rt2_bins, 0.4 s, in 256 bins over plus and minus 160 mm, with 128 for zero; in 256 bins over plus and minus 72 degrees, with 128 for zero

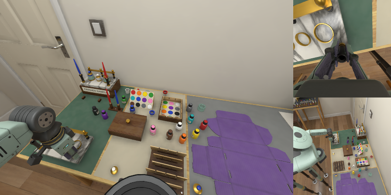R 465 269 48, 0 0 -100, -57 -82 0, 16. Base. Camera 238 -10 547, 73 -8 -68, -11 -99 0

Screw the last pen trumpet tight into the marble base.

0 128 128 128 128 128 57 232 128 128 128
